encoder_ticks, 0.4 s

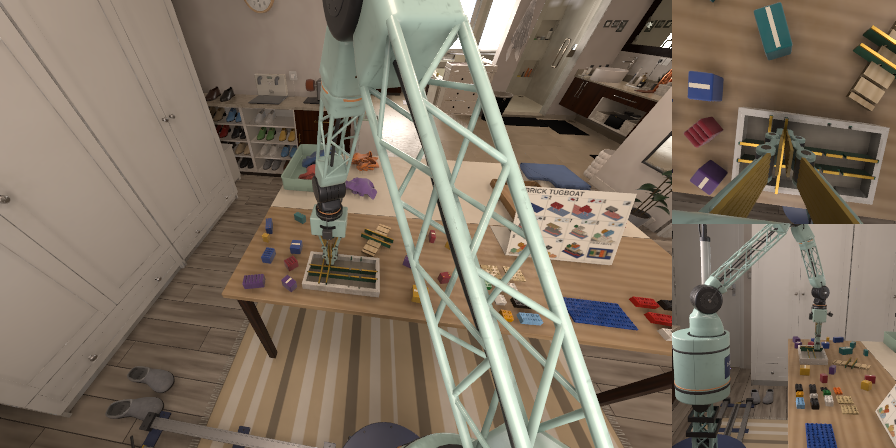R joints -28 43 115 0 22 28, 643 320 59, 0 0 -100, 0 -100 0, 4. Torso joints 147. Base. Camera 63 221 783, 73 10 -67, 13 -99 0
1735,2539,3360,2048,2295,2361,4,147,0,0,2048

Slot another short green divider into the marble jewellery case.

1734,2549,3360,2048,2284,2362,0,147,0,0,2048
